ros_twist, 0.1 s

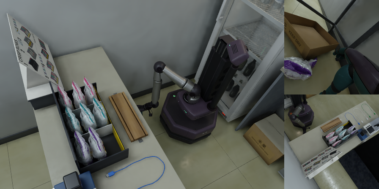R 509 -158 193, 25 -10 -96, 88 -38 27, 96, tips 15 -17 120, 21 112 120, 4 112 122, -12 113 118, -28 111 98. Base. Camera 1046 840 1896, -32 -55 -77, -91 42 8

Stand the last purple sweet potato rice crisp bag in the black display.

twist: {linear: {x: 0.077, y: 0.158, z: -0.079}, angular: {x: -0.08, y: -0.12, z: 0.31}}
gripper: {position: 0.096}
thumb: {thumb_x: 0.000, thumb_y: 0.000, thumb_z: 0.000}
index: {index_x: 0.000, index_y: 0.000, index_z: 0.000}
middle: {middle_x: 0.000, middle_y: -0.012, middle_z: 0.003}
ring: {ring_x: 0.000, ring_y: -0.003, ring_z: 0.011}
little: {little_x: 0.000, little_y: 0.000, little_z: 0.000}
cmd_vel: {linear: {x: 0.000, y: 0.000}, angular: {z: 0.00}}
